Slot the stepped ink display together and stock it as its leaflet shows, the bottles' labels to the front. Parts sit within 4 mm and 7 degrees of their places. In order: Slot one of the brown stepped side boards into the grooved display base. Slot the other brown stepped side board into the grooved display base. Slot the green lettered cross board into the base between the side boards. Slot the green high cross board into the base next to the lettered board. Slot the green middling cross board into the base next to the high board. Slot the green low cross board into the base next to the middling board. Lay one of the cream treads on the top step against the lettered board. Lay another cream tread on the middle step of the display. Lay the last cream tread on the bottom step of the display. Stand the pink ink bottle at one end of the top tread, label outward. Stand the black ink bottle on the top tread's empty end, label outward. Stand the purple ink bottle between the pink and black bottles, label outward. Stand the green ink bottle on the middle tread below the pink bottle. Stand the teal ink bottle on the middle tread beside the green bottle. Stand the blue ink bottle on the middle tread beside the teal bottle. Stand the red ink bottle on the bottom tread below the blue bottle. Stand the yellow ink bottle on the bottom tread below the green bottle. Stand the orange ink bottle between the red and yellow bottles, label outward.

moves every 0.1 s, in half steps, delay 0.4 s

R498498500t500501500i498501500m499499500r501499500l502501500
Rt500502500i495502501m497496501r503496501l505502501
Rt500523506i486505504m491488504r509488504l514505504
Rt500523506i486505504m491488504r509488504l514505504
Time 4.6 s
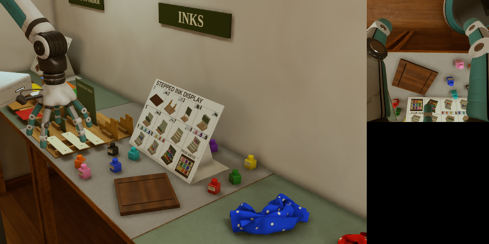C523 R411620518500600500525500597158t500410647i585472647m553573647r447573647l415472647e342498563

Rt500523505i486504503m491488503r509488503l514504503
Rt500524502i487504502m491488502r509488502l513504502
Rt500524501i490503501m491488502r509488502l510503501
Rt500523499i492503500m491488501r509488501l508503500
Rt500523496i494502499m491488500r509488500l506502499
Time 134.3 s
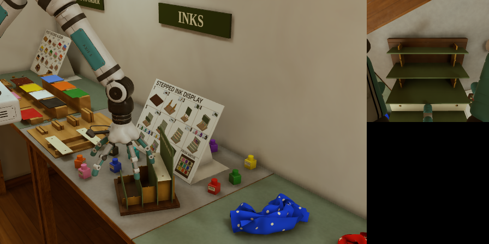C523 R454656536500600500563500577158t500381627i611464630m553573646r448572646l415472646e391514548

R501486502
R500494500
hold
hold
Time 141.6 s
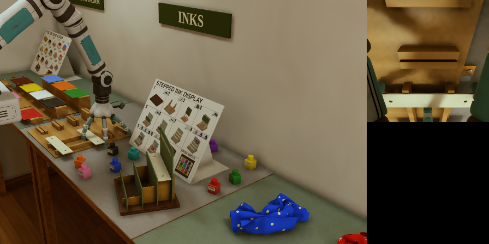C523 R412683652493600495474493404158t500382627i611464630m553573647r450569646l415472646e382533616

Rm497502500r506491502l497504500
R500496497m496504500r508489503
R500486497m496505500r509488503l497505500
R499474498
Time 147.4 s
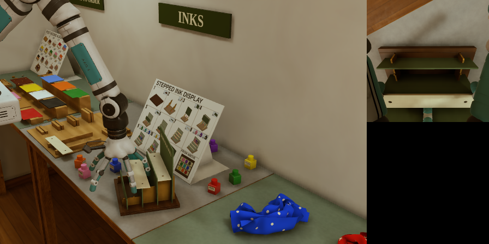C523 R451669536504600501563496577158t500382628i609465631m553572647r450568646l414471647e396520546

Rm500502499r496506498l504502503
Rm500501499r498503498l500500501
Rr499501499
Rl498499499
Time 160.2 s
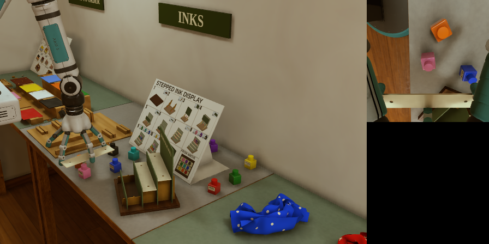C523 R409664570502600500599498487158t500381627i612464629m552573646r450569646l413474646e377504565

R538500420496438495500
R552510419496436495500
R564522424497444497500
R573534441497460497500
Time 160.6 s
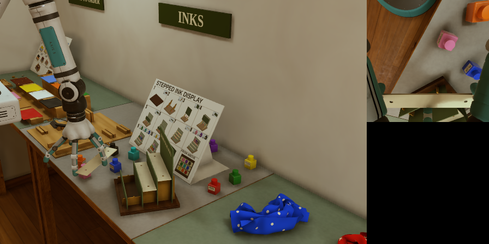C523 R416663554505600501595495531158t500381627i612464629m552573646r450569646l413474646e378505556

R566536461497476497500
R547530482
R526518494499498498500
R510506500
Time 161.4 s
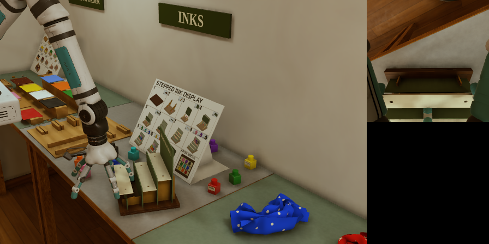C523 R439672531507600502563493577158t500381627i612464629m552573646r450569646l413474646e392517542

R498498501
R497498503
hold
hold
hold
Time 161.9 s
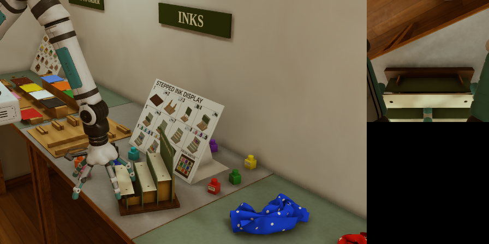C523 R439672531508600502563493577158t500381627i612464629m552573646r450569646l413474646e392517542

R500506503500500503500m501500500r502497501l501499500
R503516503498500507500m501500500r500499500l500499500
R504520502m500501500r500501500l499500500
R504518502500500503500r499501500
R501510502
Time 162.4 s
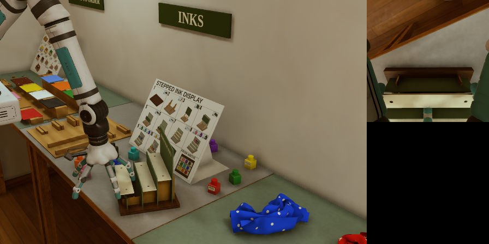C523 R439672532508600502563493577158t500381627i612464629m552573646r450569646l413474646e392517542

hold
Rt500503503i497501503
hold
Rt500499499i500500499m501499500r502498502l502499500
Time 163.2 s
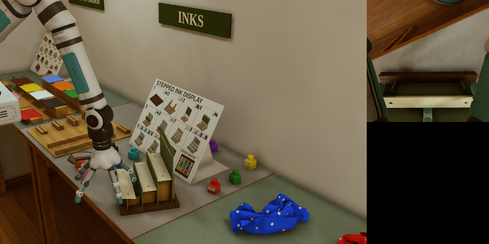C523 R440676532504600501563496577158t500384629i610464631m552574646r449570645l413473646e396521542

Rr498503499
hold
hold
Rr499501500
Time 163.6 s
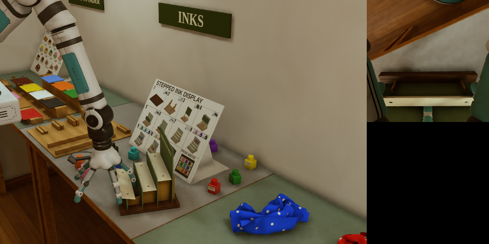C523 R440676532504600501563496577158t500382627i612464629m553573646r449570647l415472646e396521542

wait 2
R497484500500500503500
R496468498498500504500
R486462496498500504500
R472464494499500506500
R453472490
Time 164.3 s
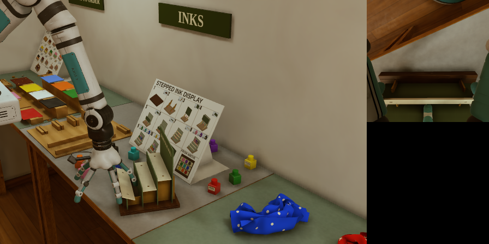C523 R440676532504600501563496577158t500382627i612463629m553573646r447573647l414472646e396521542

R437482487
R437494487
R450504489
R475518495
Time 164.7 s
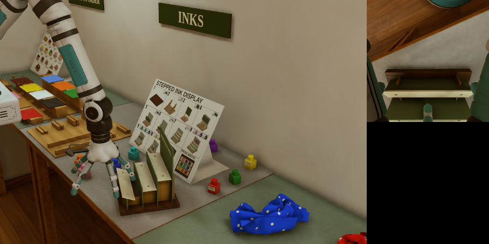C523 R437669532501600500564499577158t500382627i612463629m553573646r447573647l414472646e391516543

R497524500
R514516504
R523504507
R518500506
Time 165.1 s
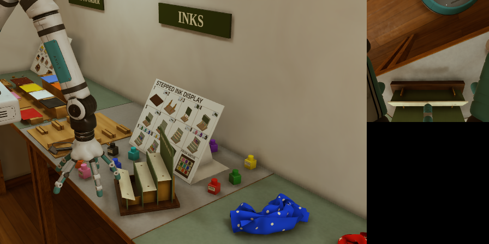C523 R425668529500600501564499577158t500381627i612463629m553573646r447573647l414472646e386512541

R514498504
R513498503
R510498502
R504492502
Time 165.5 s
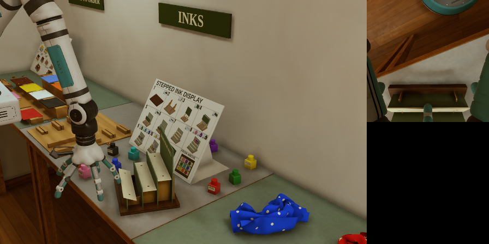C523 R427671529500600501564500577158t500381627i612463629m553573646r447573647l414472646e389515541

R498484501
R500480500
R503480500
R501488502
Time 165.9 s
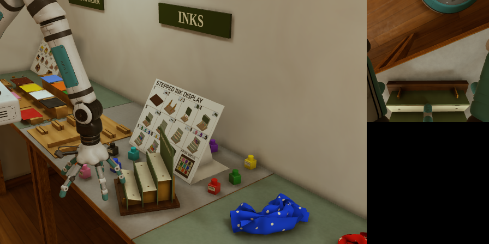C523 R430671530500600501564500577158t500381627i612463629m553573646r447573647l414472646e390516542

hold
hold
R499498498
hold
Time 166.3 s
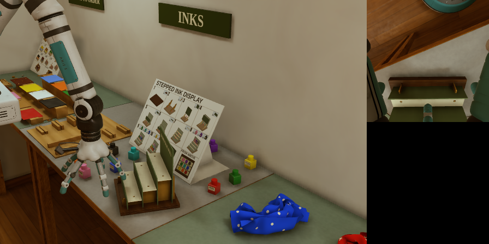C523 R430668530500600501564500577158t500381627i612463629m553573646r447573647l414472646e388513542

hold
Rt500506505i496502503m498497500r502498500l504501500
Rt500519515i488504509m491488505r502497501l514505505
Rt500519514i488504509m491488504r502497501l514505504
Rt500520513i487504509m491488504r503496501l514505504
Rt500522511i487504508m491488503l514505503
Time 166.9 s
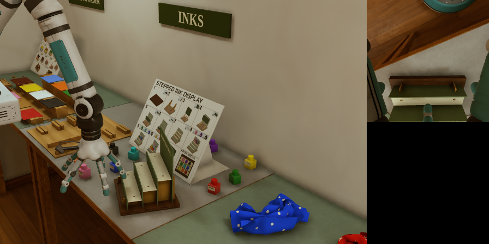C523 R431667530500600501564500577158t500382627i612464629m553573646r447573647l415472646e388513543

Rt500522509i487504507m491488502r502497500l514505502
Rt500523507i487504506m491488501r502497500l514505501
Rt500523505i486504505m491488500r502497500l514504500
Rt500524503i486505505m491488500r503496500l514504500
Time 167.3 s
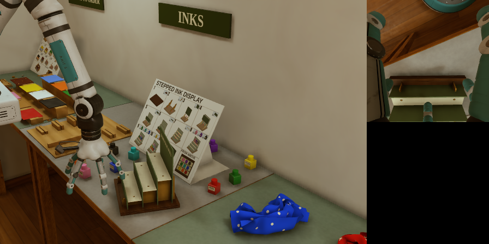C523 R431667530500600501564500577152t500405644i598468639m543559651r451568648l430477651e388513543

Rt500524501i486505504m491488499r503496500l514504499
Rt500523499i486505503m492488498r503496500l514505498
Rt500518498i486505503m492488498r503496500l514505498
R500498503t500514497i486505502m492488497r503496500l514504497
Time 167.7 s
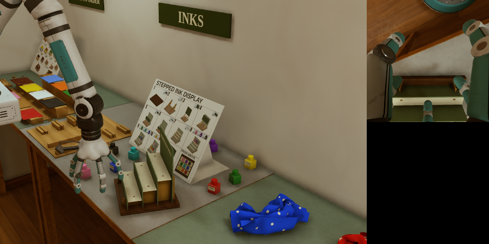C523 R431667530500600501564500577117t500435654i581473647m532545652r453564648l448483652e388513543

R500496513502494499500t500511496i486504501m492489496r503496499l514504496
R499494527503484497500t500509495i486504500m494491496r502497499
R499492550503472495500t500507495i486504499m496495498r502497499l506502498
R501490571506462492500t500504497i486505499r502497499
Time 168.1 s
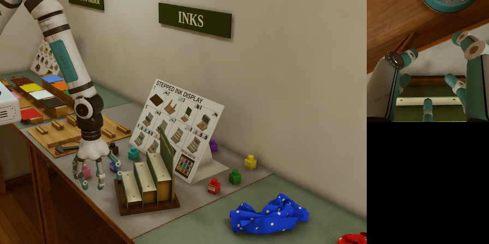C523 R431667530500600501564500577086t500461654i567479651m523532651r457560648l462488651e388513543

R503488586510454490500i486505498
R505486591508450488500i486505498
R504486587508452488500i487504497
R502486578507456489500i488504497
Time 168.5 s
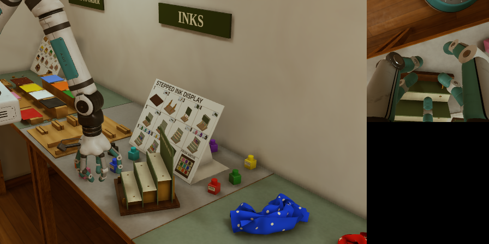C523 R431666538502600503551496586063t500474647i548484651m515520647r460555647l476492647e387512546

R503490557505468491500i490503497
R501494536505480493500
R500496516503490497500
Ri499500500
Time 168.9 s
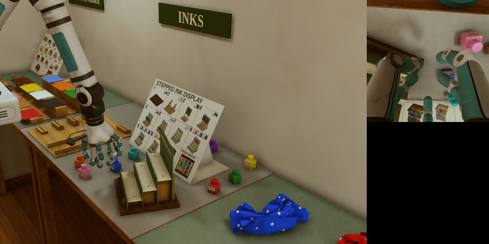C523 R432664558508599510517488598061t500475647i531490649m514520647r462553646l477492647e385509554

hold
hold
hold
hold
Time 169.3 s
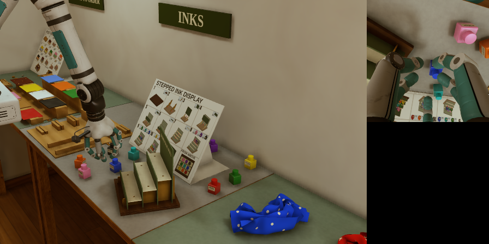C523 R433663565510599514503486599061t500475647i524492646m514520647r462553646l477492647e384508557

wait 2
B497503500
B490511500
B481521500
B474528500
B472530500
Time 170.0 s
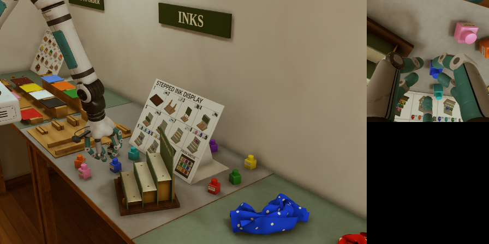C523 R433663565510599514503486599061t500475647i524492647m514520647r462553646l477492647e384508557

B475527500
B482520500
R506502498500500500500
hold
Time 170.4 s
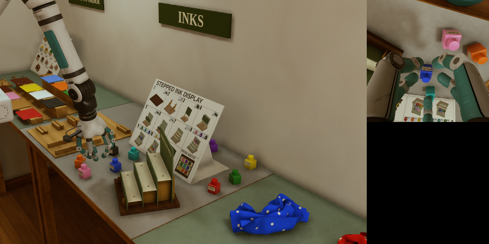C523 R423663567510599514503486599061t500475647i524492647m514520647r462553646l477492647e373508559

hold
hold
hold
hold
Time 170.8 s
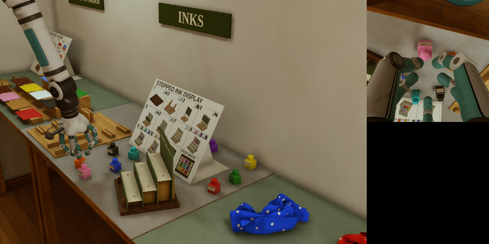C523 R410662570511598514503486599061t500475647i524492647m514520647r462553646l477492647e362508562

hold
hold
hold
R497512497500502500500
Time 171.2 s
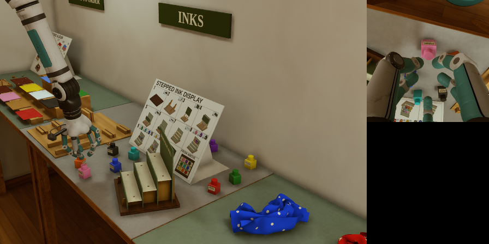C523 R412663569510599514503486599061t500475647i524492647m514520647r462553646l477492647e363508562

R496526495500504500500
R496542495500506500500
R497548497499506498500
R499542498
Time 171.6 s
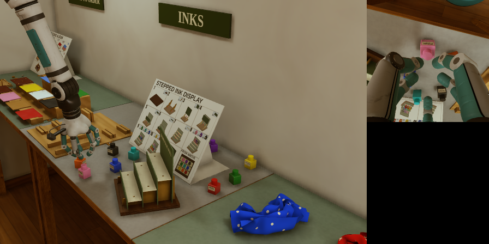C523 R412663569510599514503486599061t500475647i524492647m514520647r462553646l477492647e363508562

R500528500
R500514500
hold
hold
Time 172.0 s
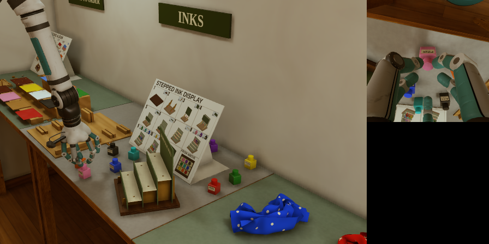C523 R411671569511599513507486599061t500475647i524492647m514520647r462553646l477492647e369514561

hold
Ri494502500m496495500l506502500
hold
Ri494502500m496495500l506502500
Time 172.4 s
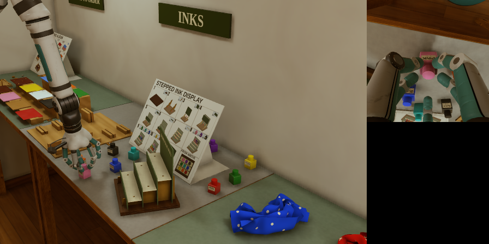C523 R411675569511599513507486599061t500475647i524492647m514520647r462553646l477492647e373517562

Ri495502500m496495500l506502500
Ri497501500
Rm498497499l504501499
Ri498501499m497495498l506502498
Ri496501498m496493497l508503496
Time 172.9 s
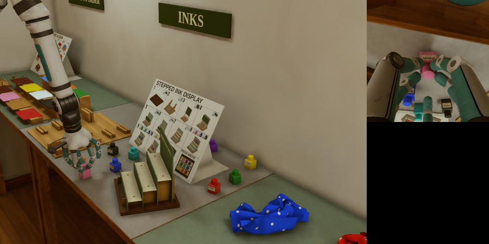C523 R411675569511599513507486599057t500475647i518494647m511516647r462553646l482494647e373517562

Ri495502498m495491496l510504495
Ri494502497m494490495l511505494
Ri494503497m493490494l512506493
Ri494503496
R497498500
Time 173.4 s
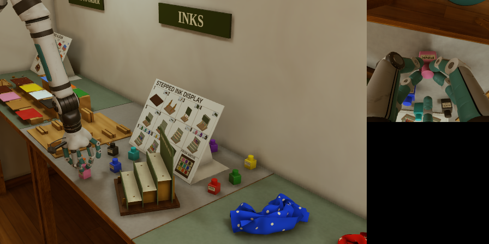C523 R411675569511599513507486599055t500475647i517495647m510513648r462553646l484495648e373516562

R497490500
R496478498
R497464497
R499456498
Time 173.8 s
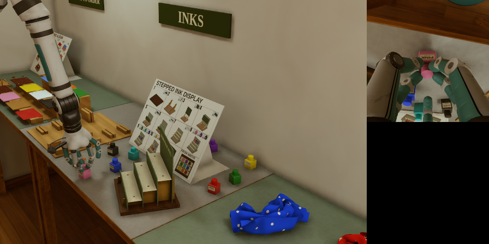C523 R411675569511599513507486599054t500475647i516494647m509512648r462553646l485495648e373517562

R498462501
R498474501
R500486500
hold
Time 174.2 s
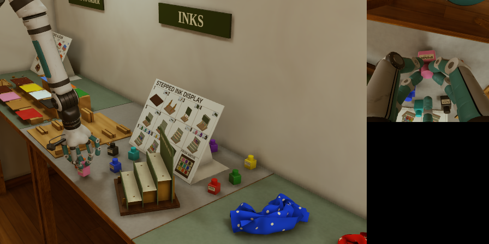C523 R411671568511599513507486599054t500475647i515494646m510512648r462553646l484495648e369513562

hold
hold
R509490498501504502500
R522478492501510502500
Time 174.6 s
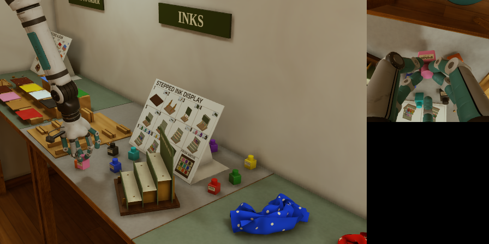C523 R411665569511599513507486599054t500475647i515494646m510512648r462553646l484495648e364510562

R541462487500518500500
R557450482500524500500
R569440480501528502500
R575434478501530502500
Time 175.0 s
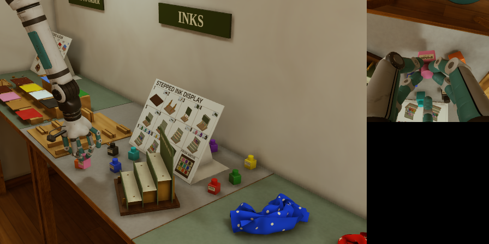C523 R413664569511599513509486599054t500475647i515494646m510512648r462553646l484495648e364509562

R575434478500532500500
R576434476502532499500
R576432476503532500500
R576432476503532500500
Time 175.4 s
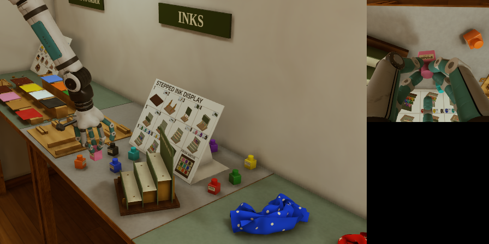C523 R426652565513599511527486595054t500475647i515494646m510512648r462553646l484495648e361507561

R575434478500530500500
R574440480500530500500
R577460484502526499500
R580484487502518499500
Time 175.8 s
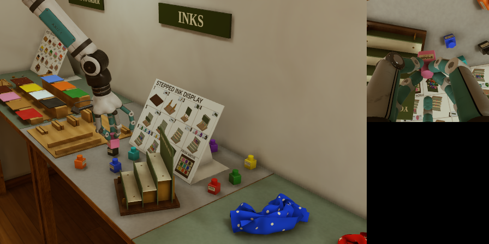C523 R441640560514599509547485587054t500475647i515494646m510512648r462553646l484495648e360507560

R576512492502510499500
R567530497
R548530499
R530520499
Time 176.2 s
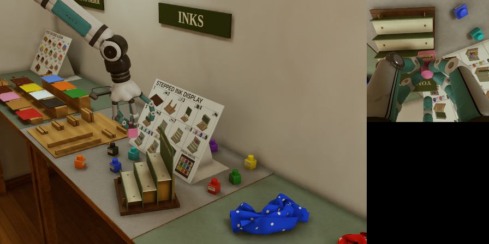C523 R461628556516598507566484574054t500475647i515494646m510512648r462553646l484495648e364510559

R513508500
hold
hold
hold
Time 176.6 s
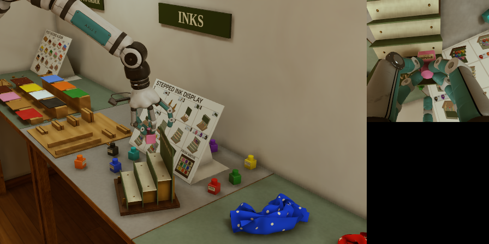C523 R474633555516599507568484572054t500475647i515494646m510512648r462553646l484496648e375519558

hold
hold
R499508498499502498500
R500520500
R503538503500502500500
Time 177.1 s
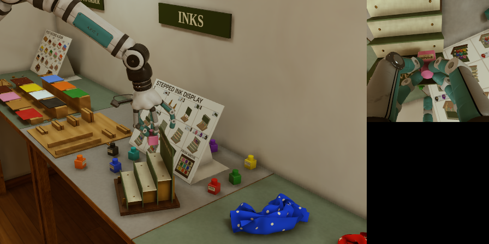C523 R475634555517598507568484572054t500475647i515494646m510512648r462553646l484496648e377521558

R504548502500502500500
R506548501
R504540502
R501528502
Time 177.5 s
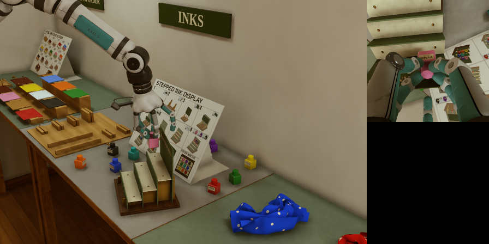C523 R476637555517598506568484571054t500475647i515494646m510512648r462553646l484496648e378522558

R500516500
R500506500499502498500
R497500500
R496500501500500500500
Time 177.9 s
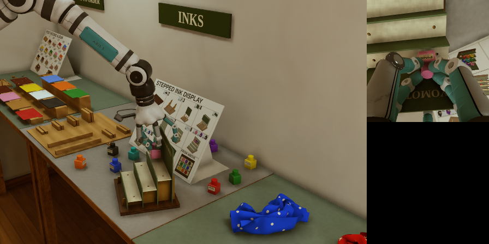C523 R477648556517598506569484571054t500475647i515494646m510512648r462553646l484496648e382528558

hold
hold
Ri506498500m503504500l494498500
Rm504505500
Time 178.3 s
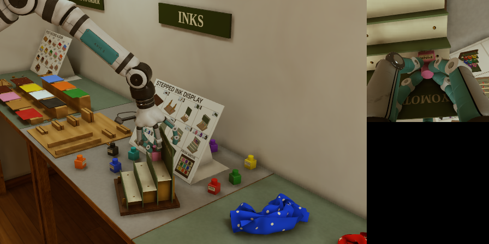C523 R478649556517598505569484570054t500475647i515494646m510512648r462553646l484496647e383529558

Ri506498500l494498500
Ri507498500m503504500l494498500
Rm500501500l497499500
Ri505499501m499499500l499500500
Ri501500501m498499500
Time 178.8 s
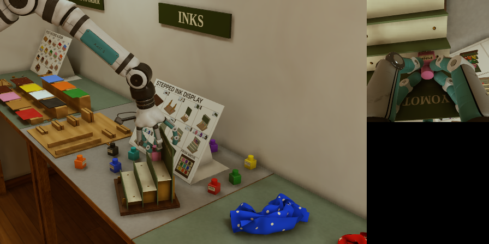C523 R477650556517598505569484570057t500475647i520493646m512515647r462553646l480494647e383529558

Ri499501501l500499500
Ri498501500
Ri498501500
hold
hold
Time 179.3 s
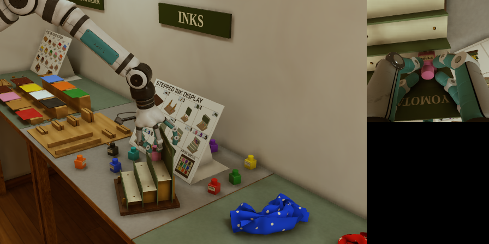C523 R477650556517598505569484570058t500475647i526491647m512516647r462553646l477493647e383529558

R497482500
R494464499
R490442498m500501499
R487430497
R487438497
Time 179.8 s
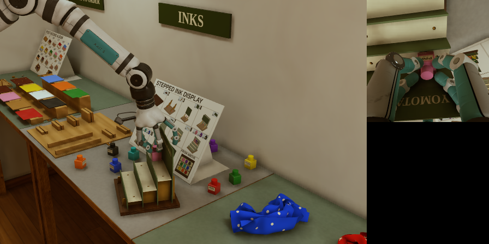C523 R477650556517598505569484570057t500475647i524492647m512516647r462553646l477492647e383529558

R492456499
R496478501
R497492500
R497498500
